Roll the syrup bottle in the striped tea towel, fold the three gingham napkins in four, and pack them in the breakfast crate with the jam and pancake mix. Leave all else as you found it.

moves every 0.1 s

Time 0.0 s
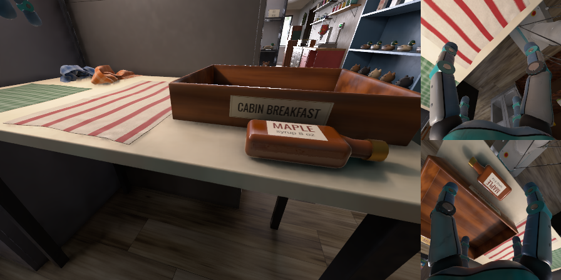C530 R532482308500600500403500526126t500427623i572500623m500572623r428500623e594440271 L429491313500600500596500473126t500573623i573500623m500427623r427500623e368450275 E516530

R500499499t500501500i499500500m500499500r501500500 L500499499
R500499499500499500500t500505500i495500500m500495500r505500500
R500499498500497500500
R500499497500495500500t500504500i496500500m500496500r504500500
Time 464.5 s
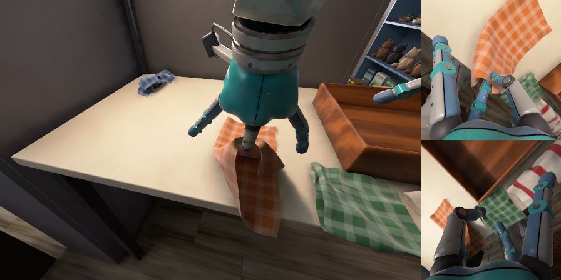C540 R581525293506596527476528407026t500480623i590500614m500520623r404500609e631440244 L518540297506597523522476594000t500506625i585500618m500494628r425500622e456454312 E514540

L498510493503500500500
L498512491504500500500
L498512491503500499500
L497512491503500499500
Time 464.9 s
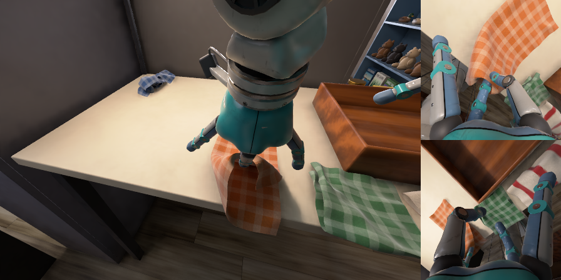C540 R581525293506596527476528407026t500480623i590500614m500520623r404500609e631440244 L517546293506596528522472593000t500506625i585500618m500494628r425500622e459457311 E514540

L498511492503500499500
L498511492503500500500
L498511492504500500500
L498511493504500499500
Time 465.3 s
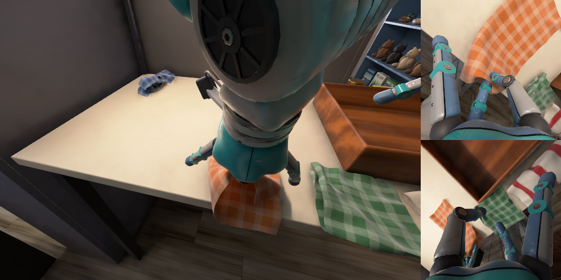C540 R581525293506596527476528407026t500480623i590500614m500520623r404500609e631440244 L516551290507594533522467592000t500506625i585500618m500494628r425500622e462461310 E514540

L498511493503500499500
L498510493502500499500
L499509493502500499500e507507497
L498510494502500500500
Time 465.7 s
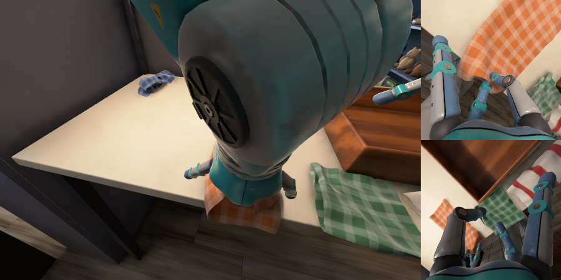C540 R581526293506596527476528407026t500480623i590500614m500520623r404500609e631440244 L516557288509593536522463590000t500506625i585500618m500494628r425500622e465466309 E514540

L498510494502500500500
L498509495
L499508495501500500500
L499508496
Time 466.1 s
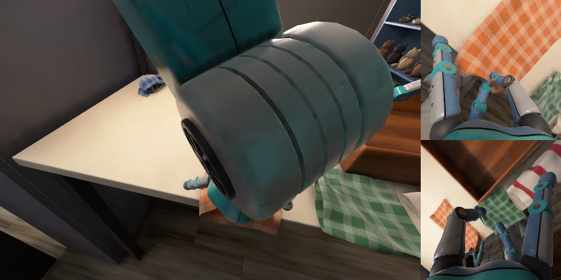C540 R581526293506596527476528407026t500480623i590500614m500520623r404500609e631440244 L515561286509592537522462590000t500506625i585500618m500494628r425500622e467470308 E514540

L499507496
L499506497
L499505497
L499505497
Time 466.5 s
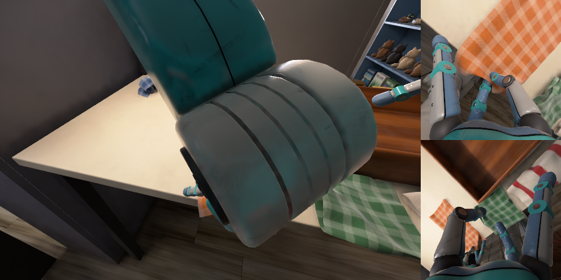C540 R581526293506596527476528407026t500480623i590500614m500520623r404500609e631440244 L515564285509592537522462590000t500506625i585500618m500494628r425500622e468473308 E514540

L500504498
L500502499
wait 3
Lt500487492i501500499m500524487r498500499
Lt500512501i504500497m500498499r490500495
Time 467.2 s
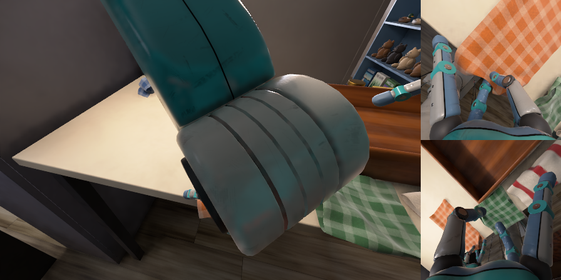C540 R581526293506596527476528407026t500480623i590500614m500520623r404500609e631440244 L515565284509592537522462590000t500506625i585500618m500494628r425500621e468474307 E514540

Lt500541502i509500493m500469502r487500493
Lt500551499i510500492m500446497r484500490
Lt500542498i509500493m500448497r487500491
Lt500525495m500462493
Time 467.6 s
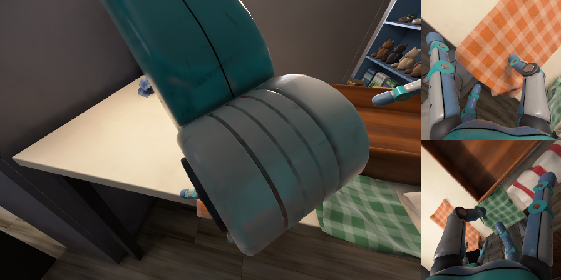C540 R581526293506596527476528407026t500480623i590500614m500520623r404500609e631440244 L515565284509592537522462590083t500552626i590500614m500456628r409500613e468474307 E514540

Li504500497m500481495r495500496
Lt500505498i503500497
Li503500497
Li503500497
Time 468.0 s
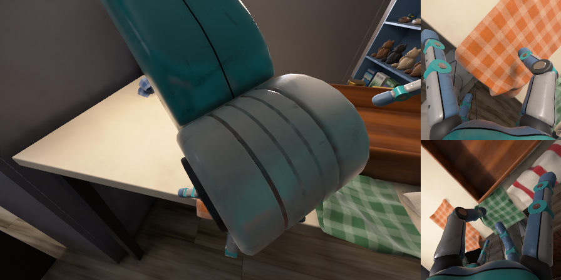C540 R581526293506596527476528407026t500480623i590500614m500520623r404500609e631440244 L515565284509592537522462590111t500563623i593500612m500438623r404500609e468474307 E514540

Li502500498
hold
hold
Li504500496
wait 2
L500498500
hold
L500497500
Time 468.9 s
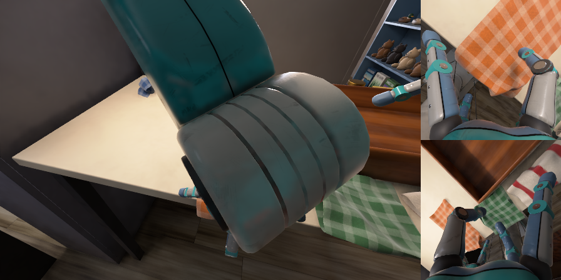C540 R581526293506596527476528407026t500480623i590500614m500520623r404500609e631440244 L515565285509592537522462590112t500563623i592500612m500438623r404500609e468474308 E514540

L500496500499500500500
L500493501498500500500
L500491502498500500500
L501490502498500501500e498490502
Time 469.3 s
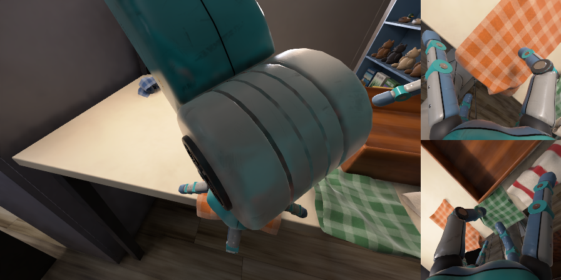C540 R581526293506596527476528407026t500480623i590500614m500520623r404500609e631440244 L515563285509593535522464591112t500563623i592500612m500438623r404500609e467472308 E514540

L501490503498500501500e498488502
L501490504498500500500
L501492504498500500500
L501495505497500501500
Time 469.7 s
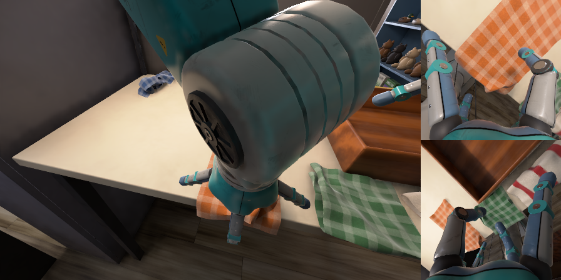C540 R581526293506596527476528407026t500480623i590500614m500520623r404500609e631440244 L516560287508594532522467592112t500563623i592500612m500437623r404500609e465468309 E514540

L502498507495500502500
L502499510495500501500
L503498512495500501500
L503498514494500501500
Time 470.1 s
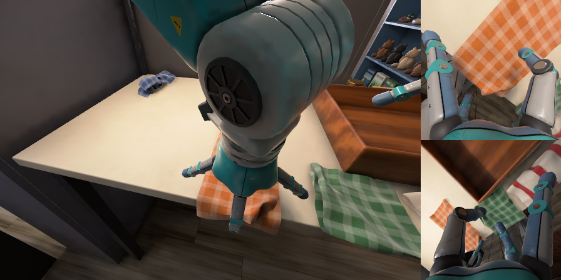C540 R581526293506596527476528407026t500480623i590500614m500520623r404500609e631440244 L516559291506596526523474594112t500563623i592500612m500437623r404500609e462467310 E514540

L504499516494500501500
L504499517495500501500
L504498517495500501500
L504498517495500501500
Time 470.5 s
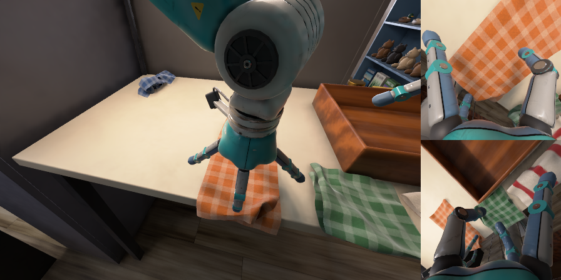C540 R581526293506596527476528407026t500480623i590500614m500520623r404500609e631440244 L518559298504598517523482596112t500563623i592500612m500437623r404500609e459467312 E514540

L504499516495500501500
L503499515495500501500
L503499513496500501500e500501500
L503499512497500500500
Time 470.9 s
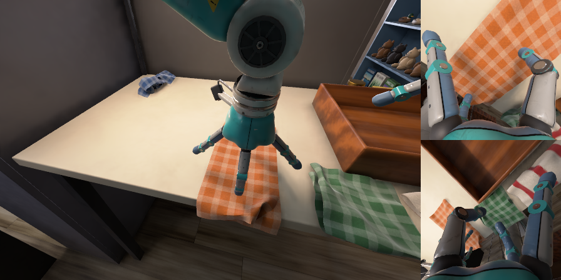C540 R581526293506596527476528407026t500480623i590500614m500520623r404500609e631440244 L520560305502599510523490597112t500563623i592500612m500437623r404500609e457468312 E514540

L503500512497500500500
L502502513497500501500
L503502512497500501500
L503502512497500500500
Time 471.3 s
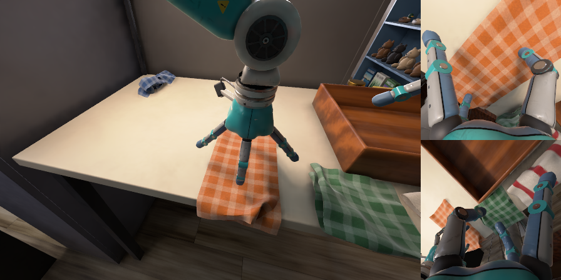C540 R581526293506596527476528407026t500480623i590500614m500520623r404500609e631440244 L521561310501600506523494597112t500563623i592500612m500437623r404500609e457470312 E514540

L503503511497500500500
L502503511497500501500
L503503511497500501500
L502503508
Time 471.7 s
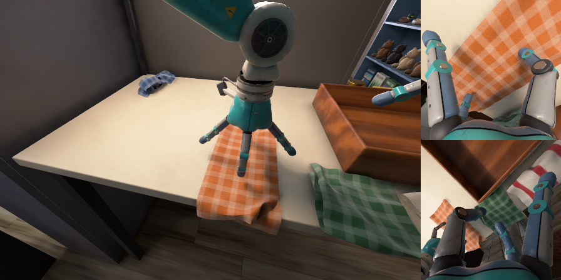C540 R581526293506596527476528407026t500480623i590500614m500520623r404500609e631440244 L522563316500600501523499597112t500563623i592500612m500437623r404500609e458474311 E514540

L501501504499500500500
hold
hold
hold
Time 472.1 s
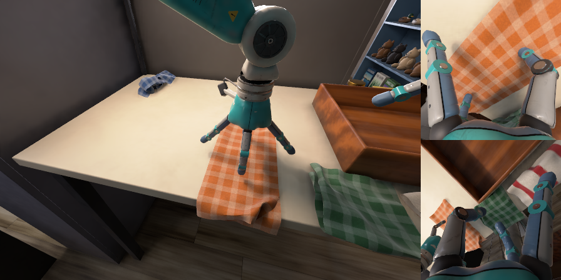C540 R581526293506596527476528407026t500480623i590500614m500520623r404500609e631440244 L523563317500600499523501597112t500563623i592500612m500437623r404500609e458475311 E514540

L499502499
L499506500
L500508500
L500507499
